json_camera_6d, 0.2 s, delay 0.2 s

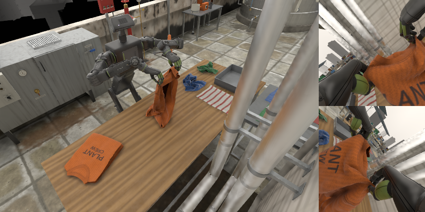R -6 -166 1258, 29 84 45, 96 -25 -14, 0, tips 16 45 122, 21 60 125, 4 60 125, -13 54 121, -28 56 109. L 125 -277 1368, 27 85 45, -57 -23 79, 2, tips 16 -44 121, 20 -62 126, 4 -61 124, -13 -56 122, -27 -58 109. Base. Camera 1113, -4 -73 -68
{"right": {"position": [-0.006, -0.166, 1.258], "rotation": [0.008, -0.474, 0.881, 0.957, -0.251, -0.143], "gripper": 0.000, "thumb": [0.016, 0.045, 0.122], "index": [0.021, 0.060, 0.125], "middle": [0.004, 0.060, 0.125], "ring": [-0.013, 0.054, 0.121], "little": [-0.028, 0.056, 0.109]}, "left": {"position": [0.125, -0.277, 1.368], "rotation": [-0.772, 0.475, -0.422, -0.573, -0.233, 0.786], "gripper": 0.002, "thumb": [0.016, -0.044, 0.121], "index": [0.020, -0.062, 0.126], "middle": [0.004, -0.061, 0.124], "ring": [-0.013, -0.056, 0.122], "little": [-0.027, -0.058, 0.109]}, "base": [0.000, 0.000, 0.000]}

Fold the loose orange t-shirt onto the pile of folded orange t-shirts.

{"right": {"position": [-0.016, -0.221, 1.212], "rotation": [0.136, -0.414, 0.900, 0.913, -0.300, -0.276], "gripper": 0.000, "thumb": [0.018, 0.067, 0.111], "index": [0.020, 0.043, 0.118], "middle": [0.005, 0.051, 0.121], "ring": [-0.013, 0.054, 0.121], "little": [-0.028, 0.056, 0.109]}, "left": {"position": [0.124, -0.329, 1.320], "rotation": [-0.767, 0.489, -0.415, -0.522, -0.100, 0.847], "gripper": 0.000, "thumb": [0.019, -0.065, 0.111], "index": [0.020, -0.043, 0.118], "middle": [0.004, -0.054, 0.122], "ring": [-0.013, -0.057, 0.122], "little": [-0.027, -0.059, 0.109]}, "base": [0.000, 0.000, 0.000]}
